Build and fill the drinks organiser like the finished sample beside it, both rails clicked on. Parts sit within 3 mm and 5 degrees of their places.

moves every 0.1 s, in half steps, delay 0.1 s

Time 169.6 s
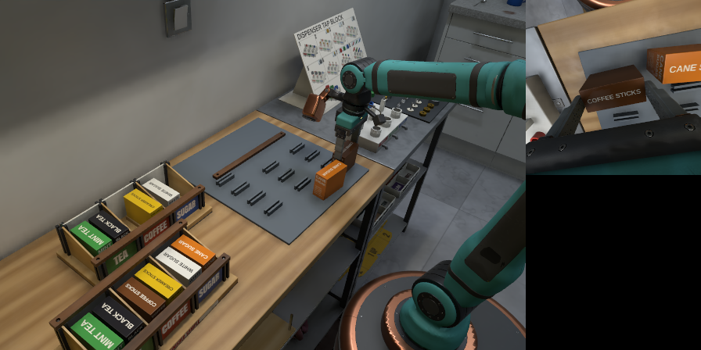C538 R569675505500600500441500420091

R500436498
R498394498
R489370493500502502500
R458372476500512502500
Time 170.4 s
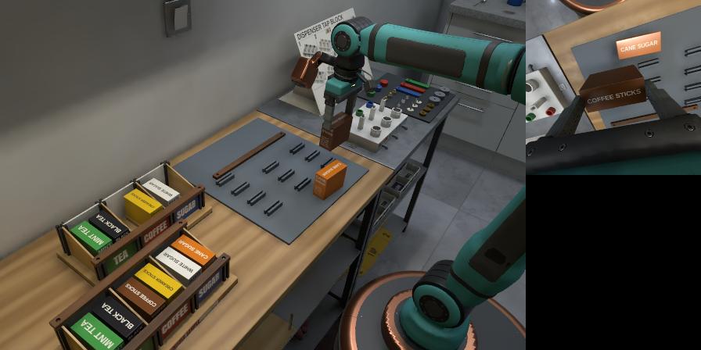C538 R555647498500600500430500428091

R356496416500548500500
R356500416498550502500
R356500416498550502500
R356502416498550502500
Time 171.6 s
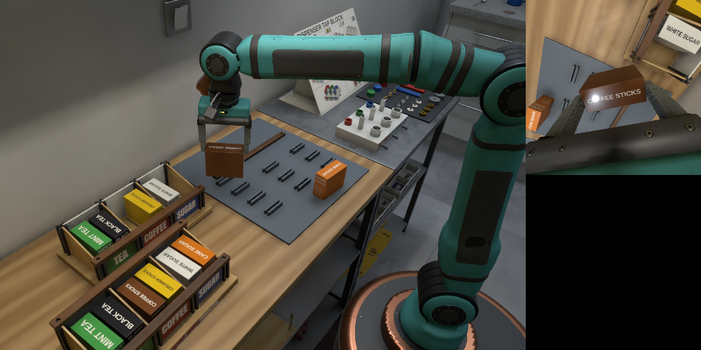C538 R481646457501600500400501507091

R356502418500548502500
R356502418500548500500
R359500420498548502500
R363500422498548502500
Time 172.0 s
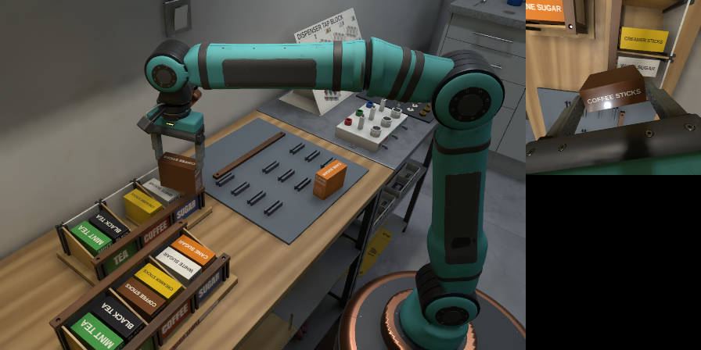C538 R456647443500600501406500535091

R373498427498544502500
R394498439498534500500
R422498455498524500500
R456498474
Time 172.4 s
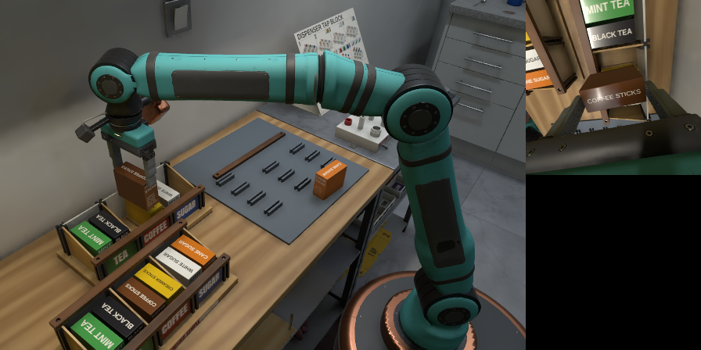C538 R434647431500600500418500557091

R481496488500506502500
hold
hold
hold
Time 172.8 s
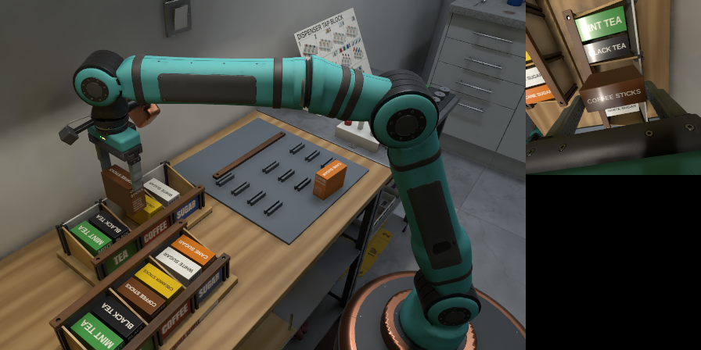C538 R430647429500600500420500560091

hold
hold
R504496502
hold
R504496502
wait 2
R502514500
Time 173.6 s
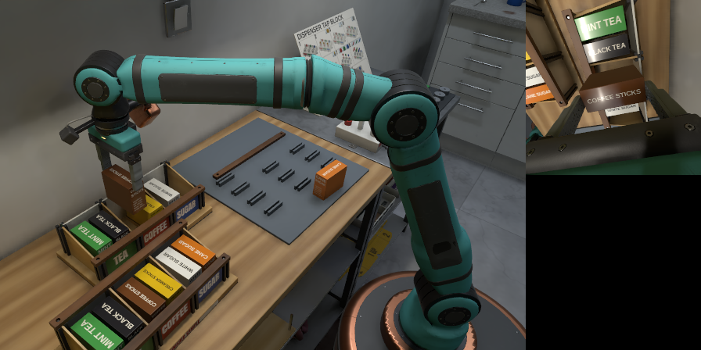C538 R430647429500600500420500560091

R500532500
R500556500
R502572500
R504580502
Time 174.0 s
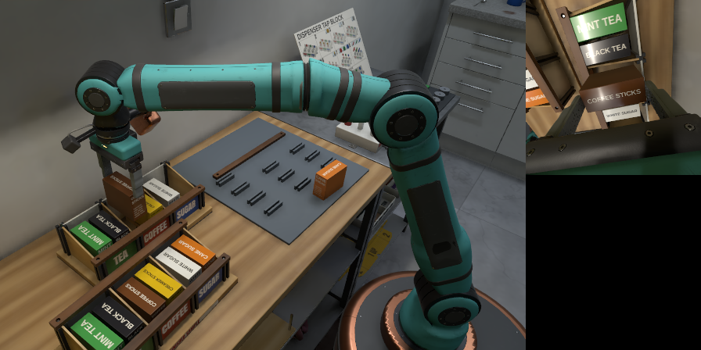C538 R430654429500600500420500560091

R504580502
R502570500
R502556500
R502538500
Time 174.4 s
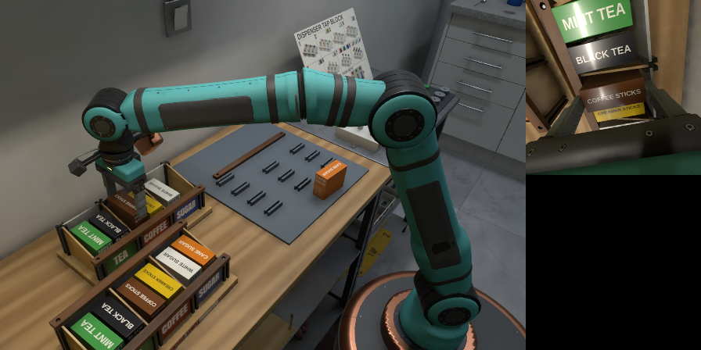C538 R430668429500600500420500560091

R504524500
hold
hold
hold
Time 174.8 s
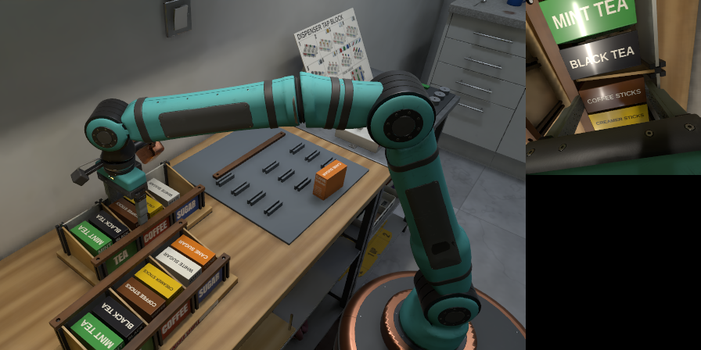C538 R430672429500600500420500560091

hold
R502498500500500500503
hold
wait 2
R504470502
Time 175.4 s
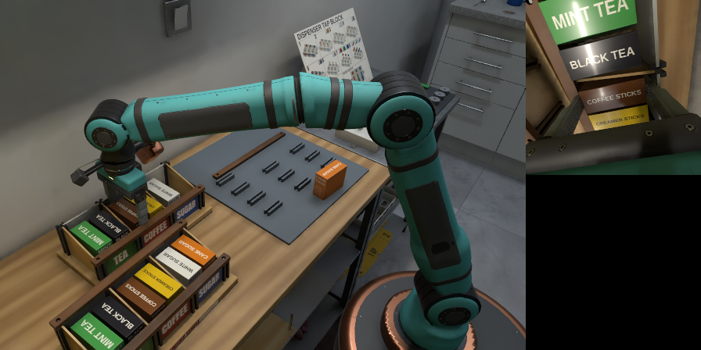C538 R430672429500600500420500560094

R512442505
R542422516500490500500
R577424531500480500500
R612446545500468500500
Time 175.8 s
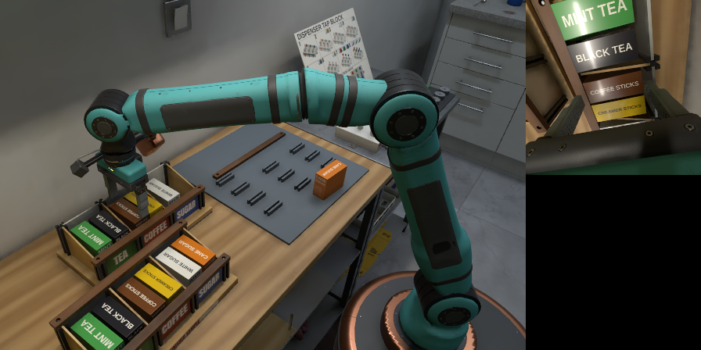C538 R432665430500600500419500559094

R633470553500458500510
R643492556500452500500
R645504558500450500500
R647508558500452500500
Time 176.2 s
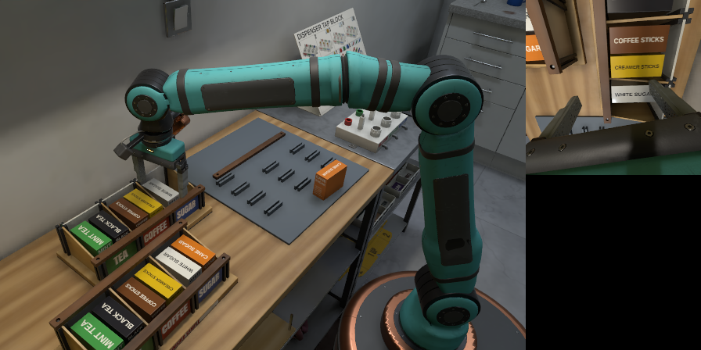C538 R452659438500600500408500540104

R648508560500452500500
R648506560502452500500
R645508558502450500500
R645508558502450500500
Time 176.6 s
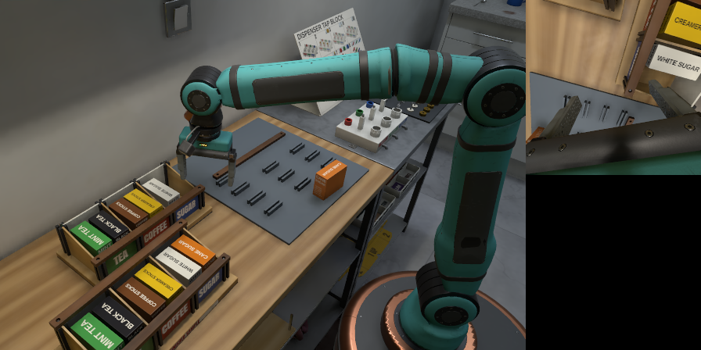C538 R474660447499600499401500515104

R645508558500450498500
R648508560500452498500
R648508560502452498500
R647508558502450500500
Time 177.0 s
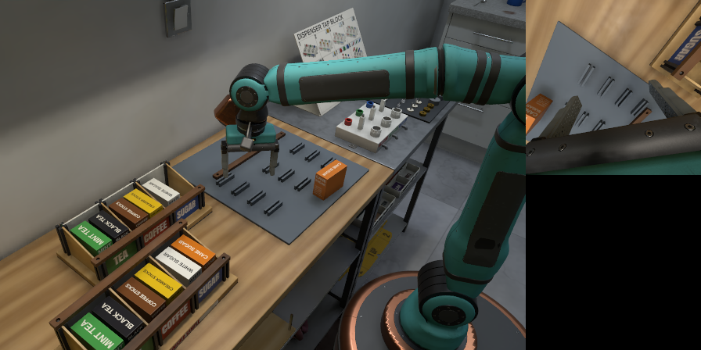C538 R502663458500600499402500482104

R645508558502450500500
R645508558500450500500
R644508558500452500500
R639508556502454500500
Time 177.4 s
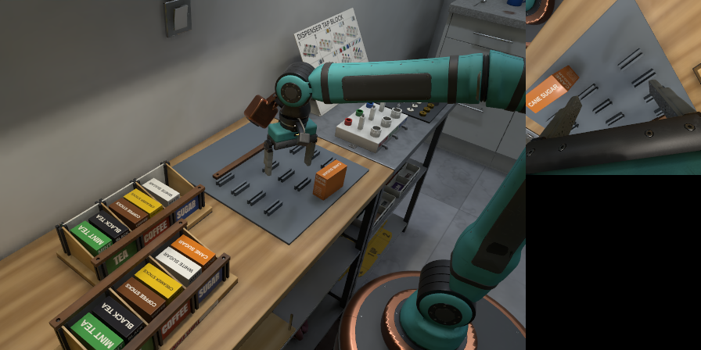C538 R527664468500600500411500454104

R631506551502456498500
R608504543502464498500
R581504531502474498500
R548502518
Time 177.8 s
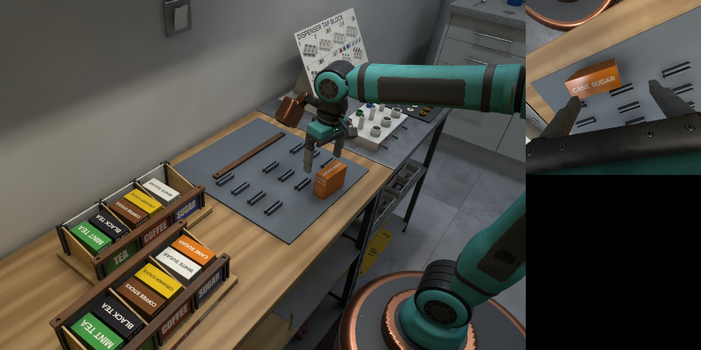C538 R549666477500600500426499433104

R523500508
hold
R502496500500500500500
hold
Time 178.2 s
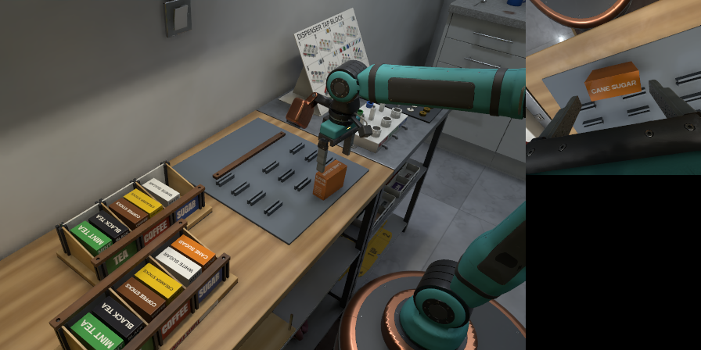C538 R555667479500600500430500428104

hold
R502526500
R502550500
R502552498
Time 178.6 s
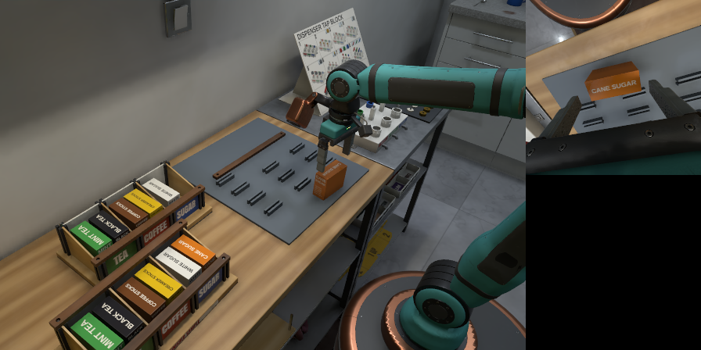C538 R555666479500600500430500428104

R500532498
R502512498
hold
hold
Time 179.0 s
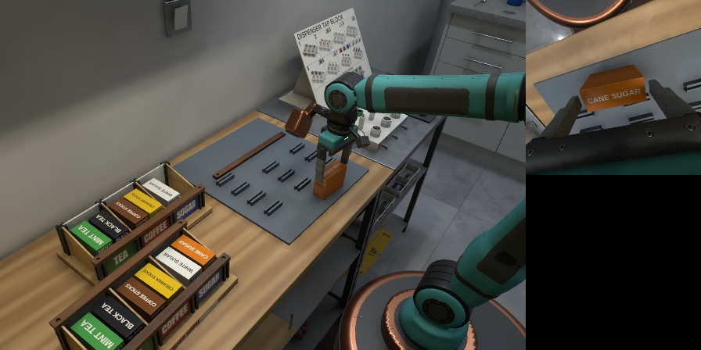C538 R555674479500600500430500428104

R500498500500500500497
hold
R502498500500500500497
R502498498
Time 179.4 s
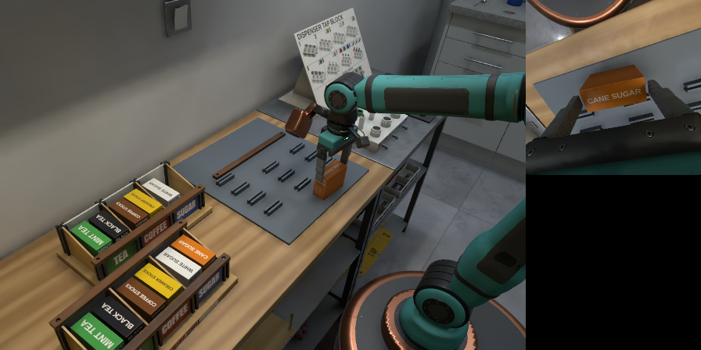C538 R555674479500600500430500428101

R502498498500500500497
hold
R502498500500500500497
hold
